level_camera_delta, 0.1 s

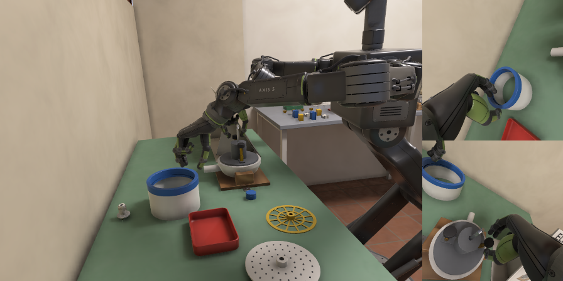R 67 307 1008, -1 100 -1, -99 0 15, 33, tips 15 23 124, 24 70 125, 7 70 125, -10 40 65, -22 39 59. L -76 304 743, -17 97 -19, 90 7 -43, 35, tips 15 -22 124, 24 -72 125, 6 -71 126, -10 -40 66, -22 -39 60. Base. Camera 457, -2 31 95, 100 7 0

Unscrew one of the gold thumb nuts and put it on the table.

R500501502501500500501t500500500i500500500m500500500r500500501l500500501 L500499502500500500500t500500500i500500500m500500500r500500500l500500499 B500500500
